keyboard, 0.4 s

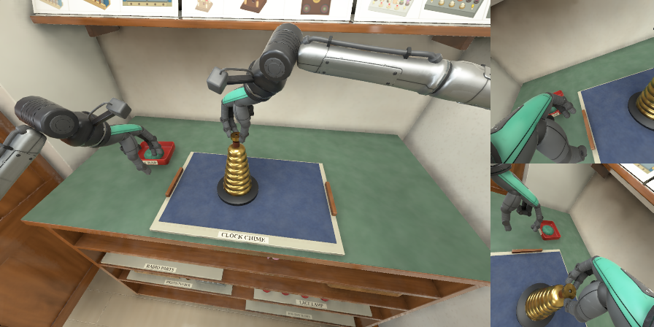R -19 267 395, 0 100 -1, -58 1 81, 19, tips 12 29 124, 25 64 125, 6 63 124, -10 40 60, -21 40 54. L -244 337 379, 29 96 0, 5 -1 -100, 59, tips 15 -10 124, 24 -84 126, 6 -84 125, -10 -40 66, -21 -39 59. Base. Camera 484, 0 68 74, 100 -1 0

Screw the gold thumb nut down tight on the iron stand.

R> r1 e47 x15 thumb 0 -3 2 index 0 1 1 middle 0 -1 0 ring 0 0 -1 little 0 1 -1
